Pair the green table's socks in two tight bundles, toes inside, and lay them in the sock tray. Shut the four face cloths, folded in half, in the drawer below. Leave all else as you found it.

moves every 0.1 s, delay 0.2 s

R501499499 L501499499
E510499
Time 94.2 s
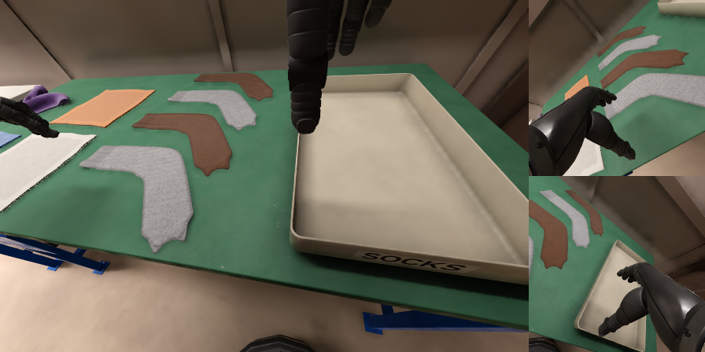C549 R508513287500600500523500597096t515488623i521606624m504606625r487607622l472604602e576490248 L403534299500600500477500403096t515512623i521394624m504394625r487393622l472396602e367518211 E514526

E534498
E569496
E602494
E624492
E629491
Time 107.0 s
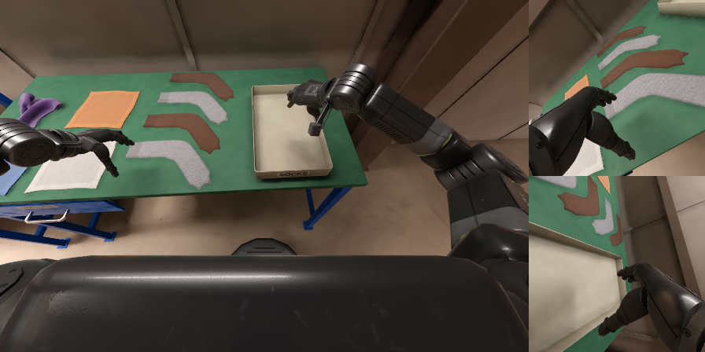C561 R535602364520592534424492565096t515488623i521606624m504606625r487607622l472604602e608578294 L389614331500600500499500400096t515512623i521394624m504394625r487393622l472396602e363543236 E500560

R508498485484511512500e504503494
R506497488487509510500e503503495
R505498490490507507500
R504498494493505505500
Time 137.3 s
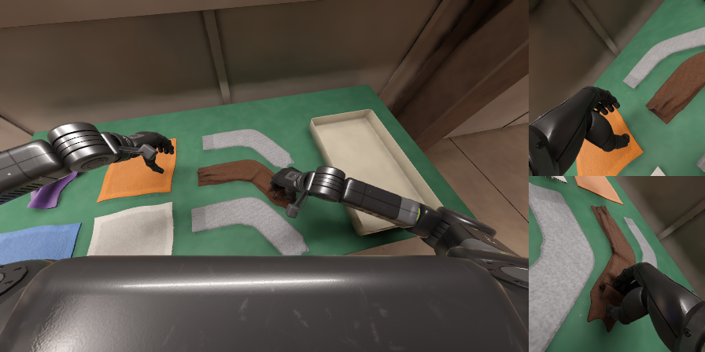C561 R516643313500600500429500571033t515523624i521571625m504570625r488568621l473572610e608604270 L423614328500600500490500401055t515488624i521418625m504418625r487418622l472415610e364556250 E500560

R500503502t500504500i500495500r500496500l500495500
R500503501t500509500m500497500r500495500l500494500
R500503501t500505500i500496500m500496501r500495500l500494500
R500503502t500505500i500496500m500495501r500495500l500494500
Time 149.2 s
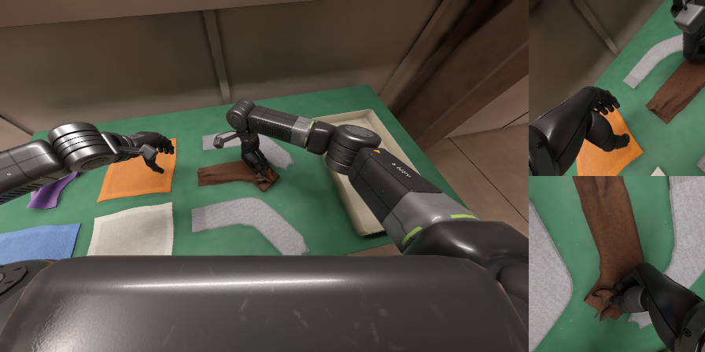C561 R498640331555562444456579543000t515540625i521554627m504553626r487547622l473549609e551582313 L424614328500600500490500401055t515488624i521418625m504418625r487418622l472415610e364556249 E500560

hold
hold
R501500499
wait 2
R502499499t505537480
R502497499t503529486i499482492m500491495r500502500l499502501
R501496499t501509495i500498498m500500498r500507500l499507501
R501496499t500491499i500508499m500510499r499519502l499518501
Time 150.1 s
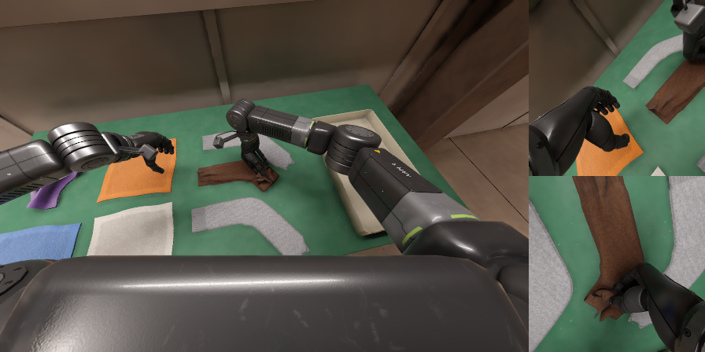C561 R498640331555562444456579543000t515540625i521554627m504553626r487547622l473549609e551582312 L424614328500600500490500401055t515488624i521418625m504418625r487418622l472415610e364556249 E500560

R501496499t500488500i500511499m501511500r500514500l500515500
R501496500t500487500i500510499m501511500r500509499l501509499
Rt500494501i500504500m500509501l501503499
Rt500499500m500507501
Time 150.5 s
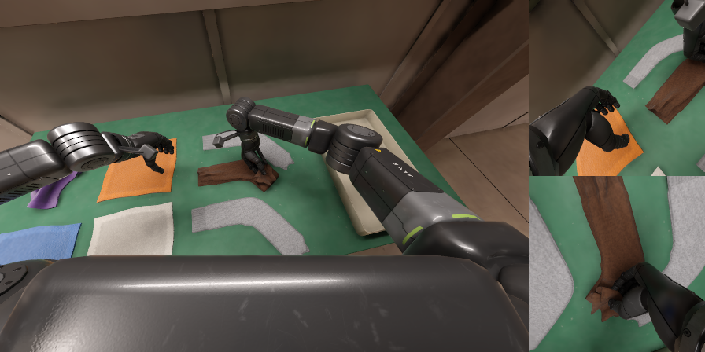C561 R498639331555562444456579543015t515531624i521563625m504561624r487563622l472565610e551582313 L424614328500600500490500401055t515488624i521418625m504418625r487418622l472415610e364556249 E500560

Rt500502500i500499500m500506501
Ri500499500
Rm500505502
Rm499505502
Rm499505502
hold
Rm500504502
R499500500
R497499503
R493496506e488489504
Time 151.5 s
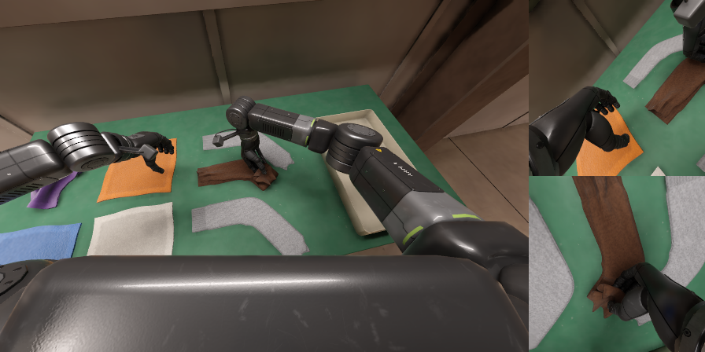C561 R498638331555562444456579544020t515529624i521564625m504565625r487565621l473567609e551581313 L424614328500600500490500401055t515488624i521418625m504418625r487418622l472415610e364556249 E500560

R490494510e484482505
R489491511e482479505
R491490510m500501500e483483504
R493488507502500501500t500494500i500506500m500503499r500506500l500506500e492487503
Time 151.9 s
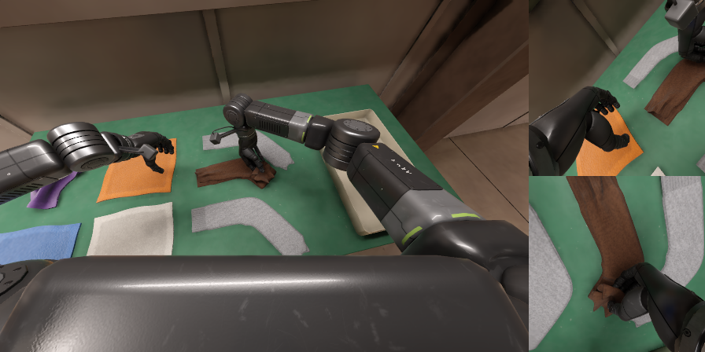C561 R495637334555561444456579543021t515529624i521564625m504567626r487565621l473567609e548578314 L424614328500600500490500401055t515488624i521418625m504418625r487418622l472415610e364556249 E500560

R496486505505500504500t500490500i500510500m500506499r500510500l500510500
R498484502507500507500
R500483502509500509500
R500482501509500510500
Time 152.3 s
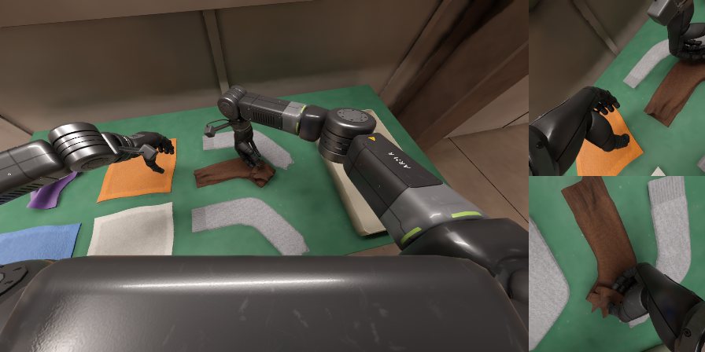C561 R492634337555564445455577545031t515524624i521570625m504571626r487570622l472573609e545573315 L424614327500600500490500401055t515488624i521418625m504418625r487418622l472415610e364556249 E500560

R500480500510500510500
R500481499509500509500
R501484499507500507500
R501489499504500504500
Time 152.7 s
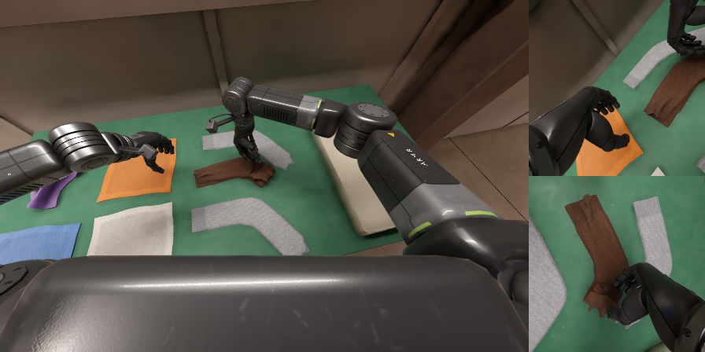C561 R491628338546576454446565554040t515520624i521574625m504574626r487574622l472577609e555571317 L424614328500600500489500401055t515488624i521418625m504418625r487418622l472415610e364556249 E500560

hold
hold
hold
R501499499
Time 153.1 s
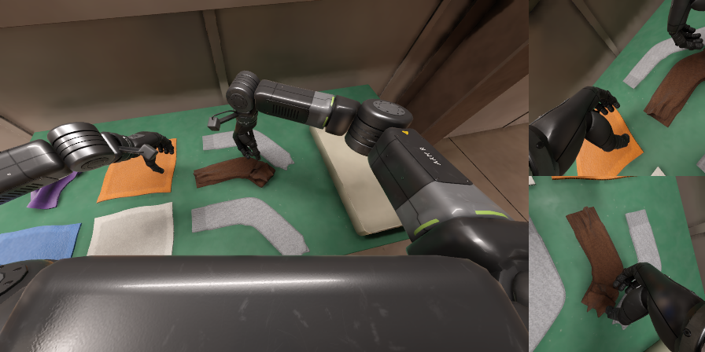C561 R491623338541582460442557558040t515520624i521574625m504574626r487574622l472577609e560570317 L424614328500600500490500401055t515488624i521418625m504418625r487418622l472415610e364556249 E500560

hold
hold
R502499499
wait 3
R504499496502500503500t500498500i500502500m500502500r500502500l500502500
R508499493504499505500t500497500i500503500m500503500r500503500l500503500
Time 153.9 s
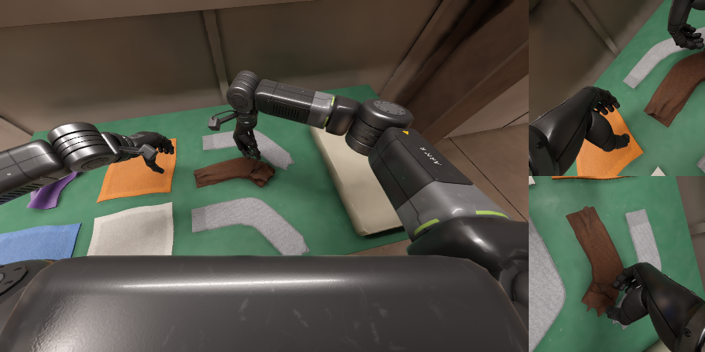C561 R491623338541582459442558558040t515520624i521574625m504574626r487574622l472577609e560570317 L424614328500600500490500401055t515488624i521418625m504418625r487418622l472415610e364556249 E500560

R513499490507498509500t500497500
R516499488509498511500
R517499487510498512500
R516500487510498512500e540506488
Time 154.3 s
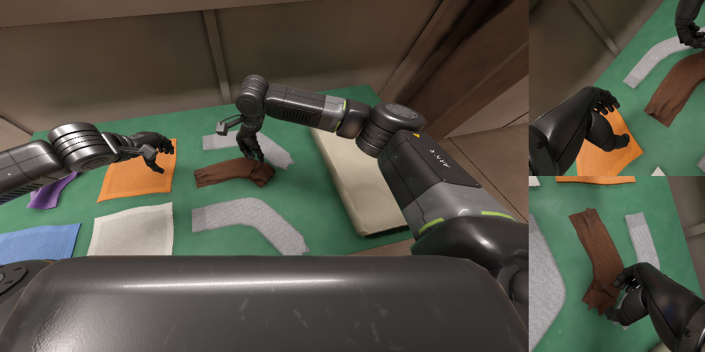C561 R494624336535587465437549560045t515517624i521577625m504577626r487577621l472579609e566571316 L424614327500600500490500401055t515488624i521418625m504418625r487418622l472415610e364556249 E500560

R514500488511497512500
R513502489511497513500
R512503490510497513500
R512503491510498512500
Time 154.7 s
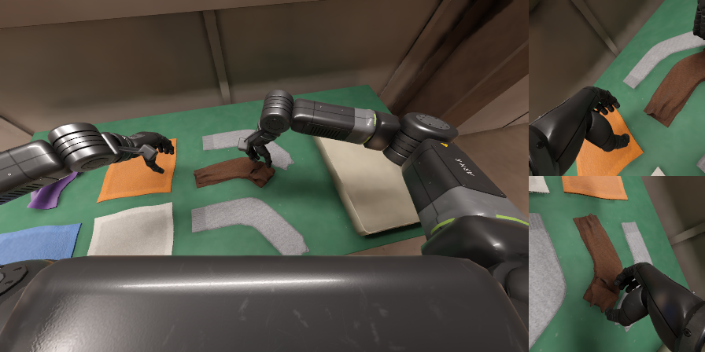C561 R499624332521596480429530564046t515517624i521577625m504577626r487577621l472580609e582574312 L424614328500600500490500401055t515488624i521418625m504418625r487418622l472415610e364556249 E500560

R511503492510498512500
R509504493510497512500
R508505494510497513500
R507506495510497512500
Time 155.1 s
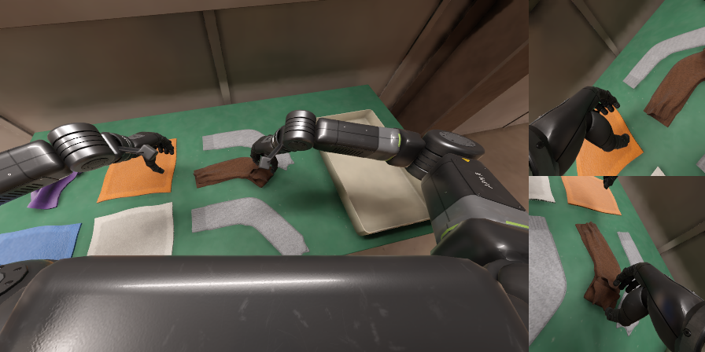C561 R502626329506600494424509564046t515517624i521577625m504577626r487577621l472580609e594578304 L424614328500600500490500401055t515488624i521418625m504418625r487418622l472415610e364555249 E500560

R506507496510498512500
R504508497509498511500
R502513498507498508500
R501518499504499505500
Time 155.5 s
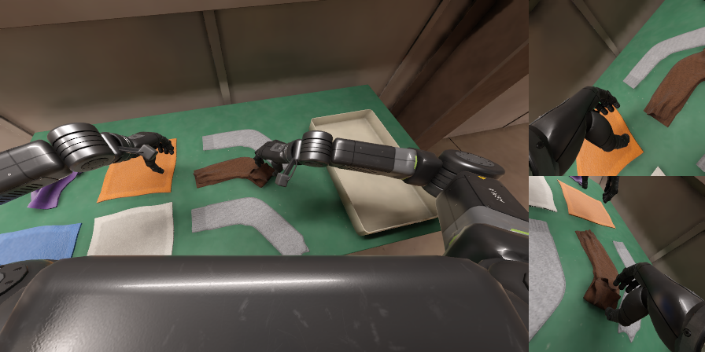C561 R503628328490599507422488561046t515517624i521577625m504577626r487577621l472580609e604583295 L423614328500600500490500401055t515488624i521418625m504418625r487418622l472415610e364555249 E500560

R500523500502500503500
R500524501
R499521501
R499515501
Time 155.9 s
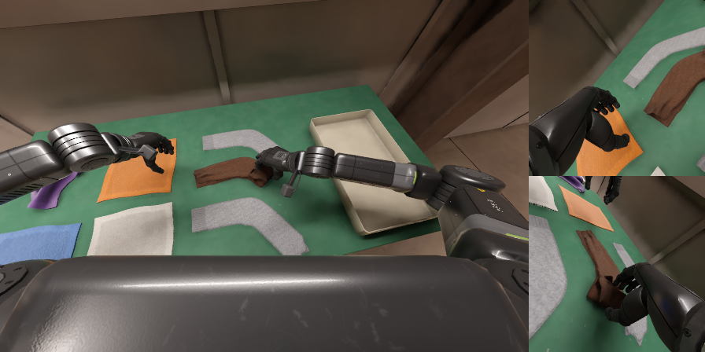C561 R503635328484598512422480559046t515517624i521577625m504577626r487577621l472580609e607588289 L423614328500600500490500401055t515488624i521418625m504418625r487418622l472415610e364555249 E500560

R500508500
hold
hold
hold
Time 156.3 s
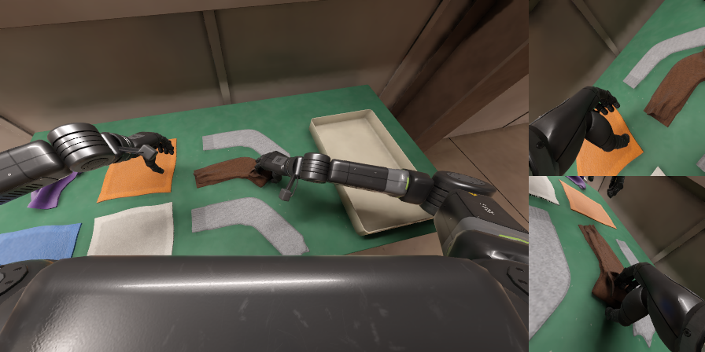C561 R503641328483598512422479559046t515517624i521577625m504577626r487577621l472580609e606592287 L423614328500600500490500401055t515488624i521418625m504418625r487418622l472415610e364555249 E500560

hold
hold
R501499501
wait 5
R500500500
hold
hold
R501500500
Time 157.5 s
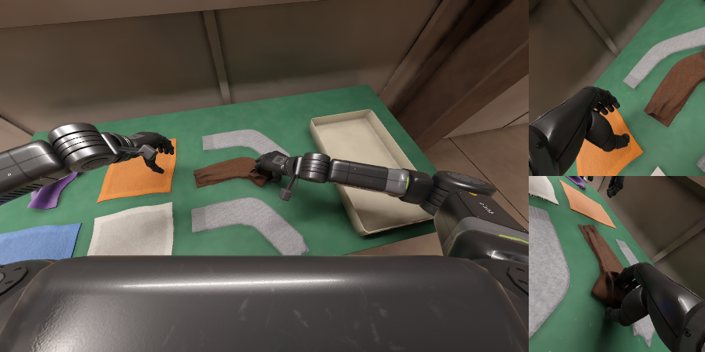C561 R503641329483598512422479559046t515517624i521577625m504577626r487577621l472580609e606592287 L423614328500600500490500401055t515488624i521418625m504418625r487418622l472415610e364555249 E500560

R501501500
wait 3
R501500500
hold
R501501500
hold
hold
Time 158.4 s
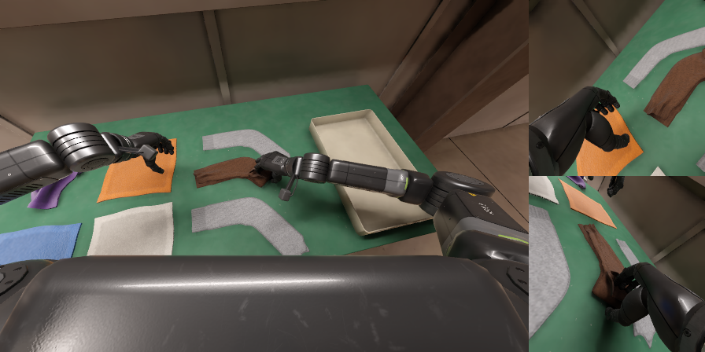C561 R503641329483598512422479559046t515517624i521577625m504577626r487577621l472580609e605592287 L423614328500600500490500401055t515488624i521418625m504418625r487418622l472415610e364555249 E500560

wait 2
Rt500501500i500499500m500499500r501499500l500499500
R500500501500500501500t501504500i500498500r501495500l500494500
R499500501t501508499i500496499m500498499r500494500
R499500502501500501500t500501500i500499500m500499500r500497500l500497500
R499500501501500501500t500505500i500496500m500497500r500497500l500497500
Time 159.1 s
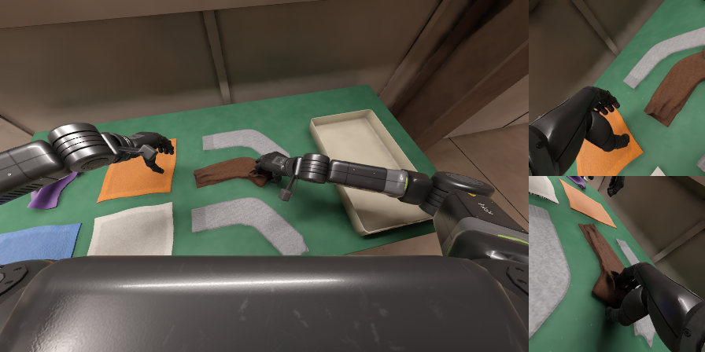C561 R503642329483598512422479559044t515518624i521577625m504577626r488576621l472578609e605592287 L423614328500600500490500401055t515488624i521418625m504418625r487418622l472415610e364555249 E500560

R499500501501500501500t500500501i500498500r500499500l500500501
R499500501501500502500t500504500i500498500r500497500l500498500
R499500502502500502500t501515497i500492499m500495499r500497500l500497500
R499500501502500503500t502524493i500487497m500493498r500497500l500496500
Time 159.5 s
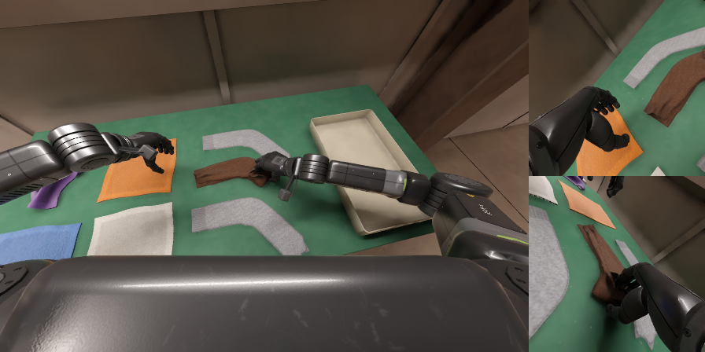C561 R502642329482597513422478559035t515523624i521573625m504574625r488571621l472573609e605593287 L423614328500600500490500401055t515488624i521418625m504418625r487418622l472415610e364555249 E500560

R499500501502500503500t502524492i500486497m500492498r500497500l500496500
R500500501502500503500t501513495m500494499r500496500l500496500
R500500501502500503500t501506499m500496500r500495500l500496500
R500500501503500503500t500503500i499494499l500496500
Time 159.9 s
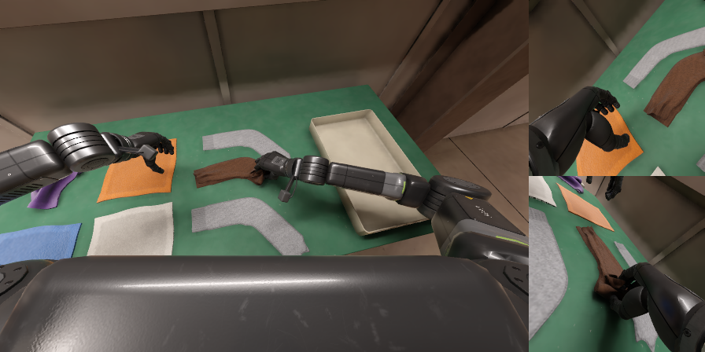C561 R501642330479596516423474558008t516542620i521563623m504567624r488568621l472569609e605594286 L423614328500600500490500401055t515488624i521418625m504418625r487418622l472415610e364555249 E500560

R499500501503500503500t501505499i499493499m500496500r500496500l500497500
R499501501503500504500t500504499r500497500l500497500
R499500501503500504500t501506498i500493498m500496499r500497500l500497500
R500500501503500504500m500497499r500497500
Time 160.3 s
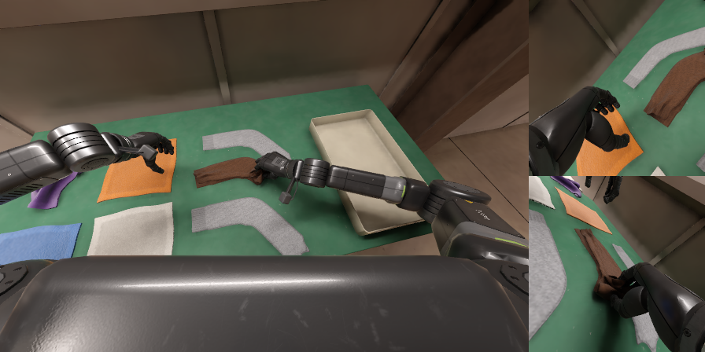C561 R500642331475595519424469557006t516542621i521562624m504564624r488563622l472564609e605596284 L423614328500600500490500401055t515488624i521418625m504418625r487418622l472415610e364555249 E500560

R500500501503500504500t501510496i500491497m500496499l501498500
R500500502503500505500t501511496
Rt502520491i499486495m501494498
Rt503522489i499484494m501493497r500499500
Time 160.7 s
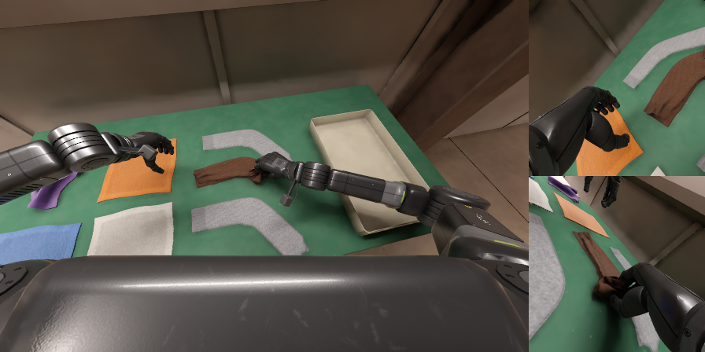C561 R500642331470593522426463556005t516542621i521562624m504562624r488559622l472561609e606598281 L423614328500600500490500401055t515488624i521418625m504418625r487418622l472415610e364555249 E500560

Rt503522489i499483494m501492497l500499500
R500501500i499482494r500498500
Rl500499500
Rt503523489i499481493m500491497r500498500l500498500
Rt503523488r500498500
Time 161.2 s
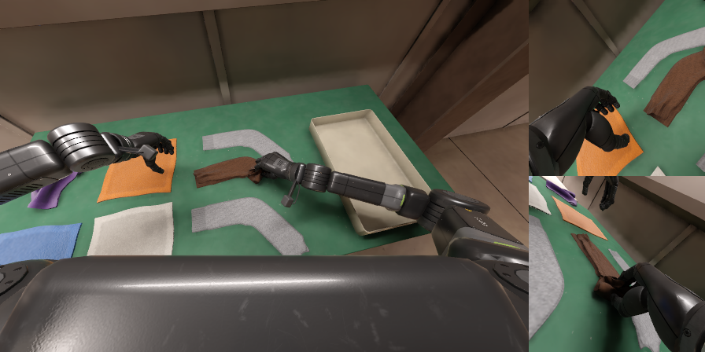C561 R499642331467591524427460555003t517544621i521562625m505561625r487559622l473560609e606599279 L423614328500600500490500401055t515488624i521418625m504418625r487418622l472415610e364555249 E500560

Rt503524488i499480493m500490497r500498499
Rm500490496r500497499l500499500
hold
Rt503525487i499479492m500490496l500498500
Rr500498500
hold
R501498501499500499500t503526487m501490496r500498500
R500496501498500498500
R499493501497499495500m501489495
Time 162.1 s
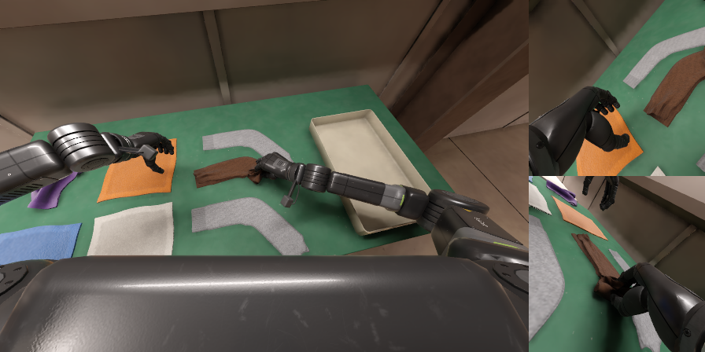C561 R499642331467591524427460555003t517543622i522561626m503560625r487556622l473556609e606599279 L423614328500600500490500401055t515488624i521418625m504418625r487418622l472415610e364555249 E500560

R498490502495498492500t503527486i498478491r501498499l500499500
R497488503493498490500
R497488503493498490500
R496489502493497489500r500498500
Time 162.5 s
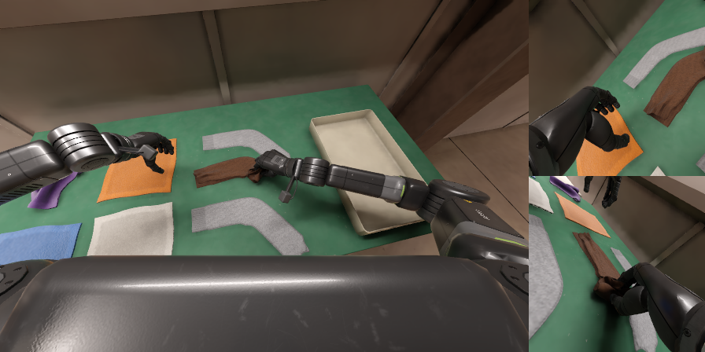C561 R499640332474595519424468556002t516543622i520562626m504560626r487555622l473555609e605596284 L423614328500600500490500401055t515488624i521418625m504418625r487418622l472415610e363555249 E500560

R497490502493497489500
R496490502493497489500
R496492502493497489500
R494492503493496489500
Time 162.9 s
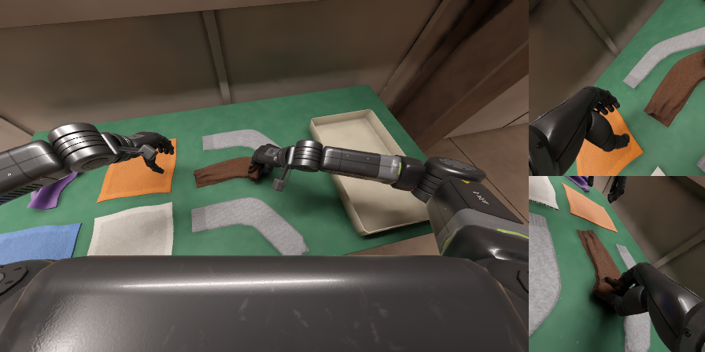C561 R498636332488599509418485556002t516543622i519562626m503559625r487554622l473555609e601588294 L423614328500600500490500401055t515488624i521418625m504418625r487418622l472415610e364555249 E500560

R494492503493496489500
R494493504493497489500
R494494504493497490500
R493496504494497489500
